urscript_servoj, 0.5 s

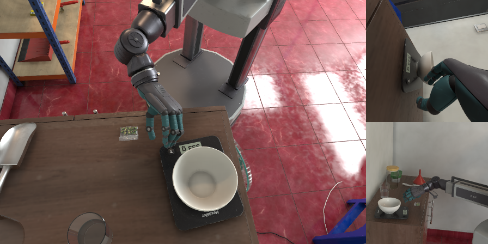R joints -12 88 37 61 -58 -122, 641 279 74, 62 33 -71, -23 94 24, 40, tips 15 20 122, 21 75 123, 4 75 123, -13 75 120, -28 77 107. Torso joints 520. Camera 852 459 636, -43 -26 -86, -62 79 7
servoj([-0.2086, 1.5337, 0.037, 1.0698, -1.0101, -2.1373])
rq_move(145)
set_thumb([0.015, 0.020, 0.122])
set_index([0.021, 0.075, 0.123])
set_middle([0.004, 0.075, 0.123])
set_ring([-0.013, 0.075, 0.120])
set_little([-0.028, 0.077, 0.107])
set_torso([0.520])

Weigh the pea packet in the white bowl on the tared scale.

servoj([-0.2293, 1.4964, 0.039, 0.9958, -0.9701, -2.2502])
rq_move(146)
set_little([-0.028, 0.076, 0.107])
